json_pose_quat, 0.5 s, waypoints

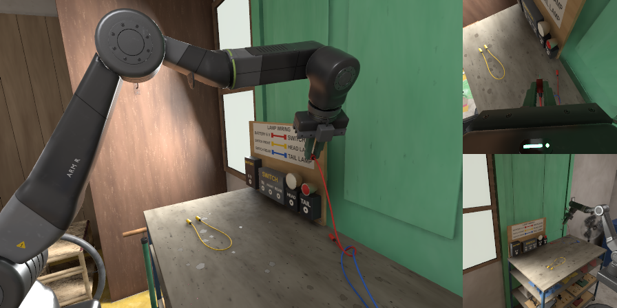R 722 57 311, 16 51 -85, 96 -29 1, 12. Base. Camera 328 -471 450, 31 93 -20, 94 -33 -7
{"arm": {"position": [0.722, 0.057, 0.311], "rotation": [0.162, -0.771, -0.574, -0.224], "gripper": 0.012}, "base": [0.000, 0.000, 0.000]}

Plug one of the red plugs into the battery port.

{"arm": {"position": [0.686, 0.045, 0.424], "rotation": [0.154, -0.815, -0.496, -0.257], "gripper": 0.000}}
